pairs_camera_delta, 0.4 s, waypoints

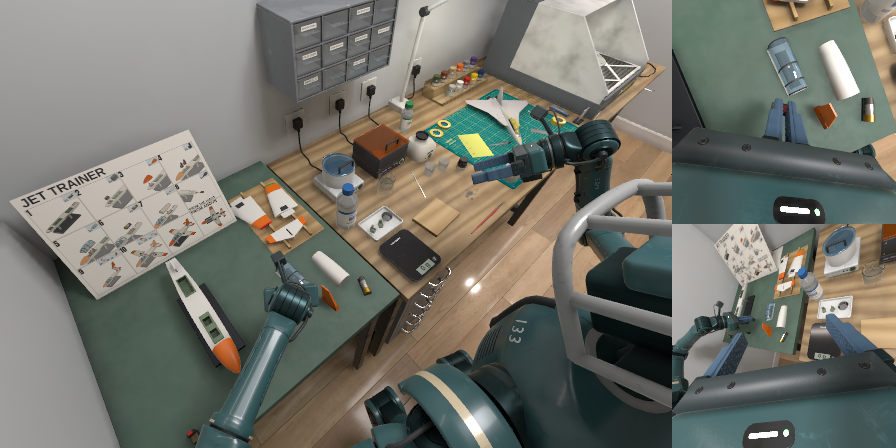R 318 -116 705, -85 20 49, 40 -36 84, 110. L -105 166 765, -11 12 99, 99 -8 12, 6. Base. Camera 1582, 2 -62 -78

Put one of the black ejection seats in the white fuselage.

L: position x=-42 y=-4 z=-23 rotation rx=-0.8 ry=-16.8 rz=-20.1 grip=-6
